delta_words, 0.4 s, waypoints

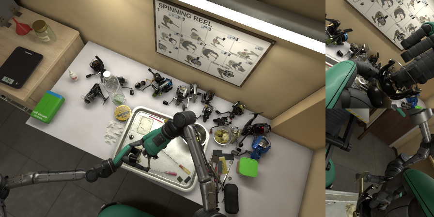R -38 823 147, -20 98 5, -77 -13 -62, 0, tips 15 40 124, 23 50 125, 6 51 125, -10 41 61, -22 40 56. L -58 864 129, 98 16 -16, -15 -2 -99, 82, tips 15 5 125, 23 -92 126, 6 -93 127, -10 -43 56, -22 -42 51. Base. Camera 1039, 0 93 36, 100 0 0

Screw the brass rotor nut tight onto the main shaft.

R left 1 down 4 near 1 tipnear 4 cw 19 tipleft 1t501507498i499499499m500499498r500500500l501499500 L up 1 away 1 tipaway 0 close 15t507467502i502519500m497510499r500501500l500500500
